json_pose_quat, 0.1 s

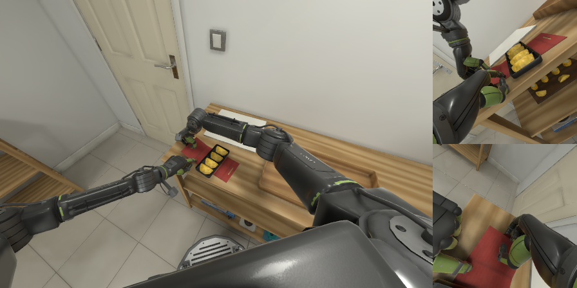R 581 3 16, -13 -12 -98, 74 64 -18, 9, tips 18 30 106, 18 65 108, 7 43 74, -10 40 66, -22 39 60. L 464 39 -11, 21 -22 -95, -66 69 -31, 0, tips 32 -78 94, 29 -111 122, 5 -40 64, -10 -38 59, -22 -38 54. Base. Head -14 50. Camera 96 -17 593, 62 -16 -77, -24 -97 0
{"right": {"position": [0.581, 0.003, 0.016], "rotation": [0.035, -0.414, -0.906, 0.080], "gripper": 0.009, "thumb": [0.018, 0.030, 0.106], "index": [0.018, 0.065, 0.108], "middle": [0.007, 0.043, 0.074], "ring": [-0.010, 0.040, 0.066], "little": [-0.022, 0.039, 0.060]}, "left": {"position": [0.464, 0.039, -0.011], "rotation": [0.058, -0.368, 0.917, -0.145], "gripper": 0.000, "thumb": [0.032, -0.078, 0.094], "index": [0.029, -0.111, 0.122], "middle": [0.005, -0.040, 0.064], "ring": [-0.010, -0.038, 0.059], "little": [-0.022, -0.038, 0.054]}, "base": [0.000, 0.000, 0.000], "head": [-0.243, 0.872]}

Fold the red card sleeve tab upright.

{"right": {"position": [0.581, 0.003, 0.012], "rotation": [0.015, -0.415, -0.909, 0.031], "gripper": 0.010, "thumb": [0.018, 0.030, 0.107], "index": [0.017, 0.064, 0.108], "middle": [0.007, 0.044, 0.074], "little": [-0.021, 0.039, 0.060]}, "left": {"position": [0.465, 0.044, -0.019], "rotation": [0.056, -0.376, 0.916, -0.127], "index": [0.025, -0.102, 0.124], "middle": [0.005, -0.040, 0.063], "ring": [-0.010, -0.037, 0.059], "little": [-0.022, -0.038, 0.055]}, "head": [-0.241, 0.872]}
